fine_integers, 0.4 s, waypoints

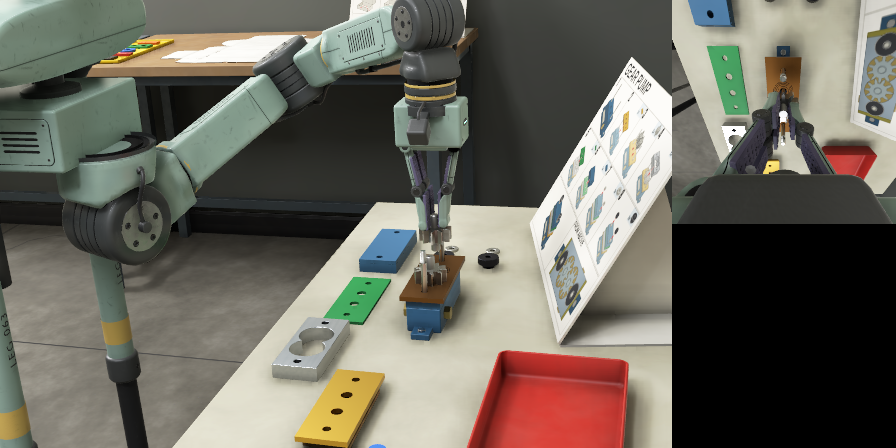R 650 76 992, 0 -1 -100, 100 0 0, 9. Base. Camera 920 -1076 1406, -31 89 -34, 95 31 -7
65004,7595,99171,22136,22207,-22,936,0,0,0

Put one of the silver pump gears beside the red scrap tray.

66386,2377,104368,22149,22231,1,0,-8,1,0
